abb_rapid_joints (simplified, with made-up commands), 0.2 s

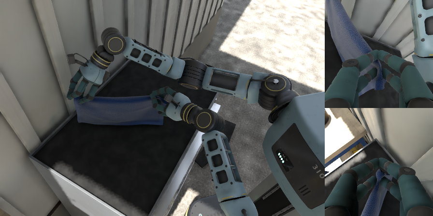R joints 68 42 -22 59 63 -82 81, 684 -410 179, 63 26 -73, 18 -96 -19, 0, tips 19 -4 131, 19 5 133, -19 8 128, -19 -9 130. L joints 78 -17 -80 80 -147 44 -10, 423 -356 180, 42 -83 -37, -65 -56 52, 0, tips 19 4 131, 19 -5 133, -19 -8 130, -19 9 130. Torso joints 731. Camera 618 143 793, -25 -57 -78, -95 28 10
T_ROB_R: MoveAbsJ [68.0,42.2,-22.1,59.0,62.7,-82.2,80.5], v10, fine, tool0;
T_ROB_R: g_MoveTo 0.0;
T_ROB_R: Set_thumb [18.6,-3.8,130.9];
T_ROB_R: Set_index [18.6,4.9,132.8];
T_ROB_R: Set_middle [-18.6,7.9,128.1];
T_ROB_R: Set_ring [-18.6,-9.5,129.8];
T_ROB_L: MoveAbsJ [78.2,-16.6,-80.2,79.6,-147.1,44.0,-10.0], v10, fine, tool0;
T_ROB_L: g_MoveTo 0.0;
T_ROB_L: Set_thumb [18.6,4.0,131.1];
T_ROB_L: Set_index [18.6,-4.8,132.8];
T_ROB_L: Set_middle [-18.6,-8.4,129.8];
T_ROB_L: Set_ring [-18.6,9.1,129.8];
Set_torso [731.3];

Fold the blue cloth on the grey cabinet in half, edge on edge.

T_ROB_R: MoveAbsJ [68.0,42.2,-22.1,59.0,62.7,-82.1,80.5], v10, fine, tool0;
T_ROB_R: Set_thumb [18.6,25.7,109.3];
T_ROB_R: Set_index [18.6,-39.1,92.8];
T_ROB_R: Set_middle [-18.6,-26.7,102.2];
T_ROB_R: Set_ring [-18.6,28.7,100.4];
T_ROB_L: Set_thumb [18.6,-26.1,109.6];
T_ROB_L: Set_index [18.6,40.0,92.4];
T_ROB_L: Set_middle [-18.6,30.4,99.0];
T_ROB_L: Set_ring [-18.6,-29.3,100.2];
